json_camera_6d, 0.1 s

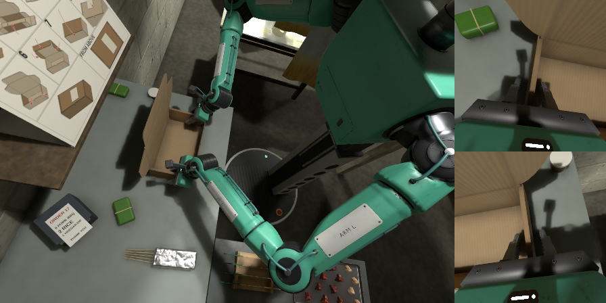R -167 -153 964, -68 25 69, 12 -89 45, 40. L -215 96 840, -68 25 69, 13 -89 44, 40. Base. Camera 876, 23 -41 -88
{"right": {"position": [-0.167, -0.153, 0.964], "rotation": [-0.727, -0.387, -0.567, 0.124, -0.886, 0.447], "gripper": 0.040}, "left": {"position": [-0.215, 0.096, 0.840], "rotation": [-0.725, -0.390, -0.568, 0.130, -0.887, 0.443], "gripper": 0.040}, "base": [0.000, 0.000, 0.000]}

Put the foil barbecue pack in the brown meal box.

{"right": {"position": [-0.132, -0.166, 0.932], "rotation": [-0.727, -0.390, -0.566, 0.130, -0.887, 0.444], "gripper": 0.043}, "left": {"position": [-0.180, 0.086, 0.808], "rotation": [-0.722, -0.388, -0.572, 0.125, -0.887, 0.444], "gripper": 0.043}, "base": [0.000, 0.000, 0.000]}
